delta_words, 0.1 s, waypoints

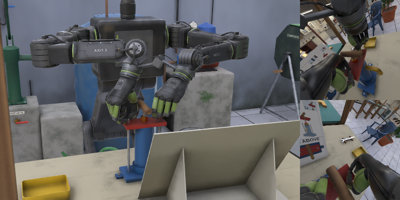R -62 432 1120, 19 98 5, -68 16 -72, 3, tips 17 33 106, 18 58 107, 7 44 73, -10 40 65, -21 39 59. L 34 431 1150, -20 98 -6, 48 15 86, 2, tips 17 -34 107, 18 -59 108, 6 -43 74, -10 -40 66, -21 -39 59. Base. Camera 612, 0 30 95, 100 -1 0

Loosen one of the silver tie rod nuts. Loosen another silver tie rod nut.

R right 1 down 1 tipnear 1 ccw 8 close 3t501506497i502493496m500499498r500500498l500500498 L right 1 down 1 tipaway 0 close 2t501498498i501504498m500500499r500500499l500500499 B500499500
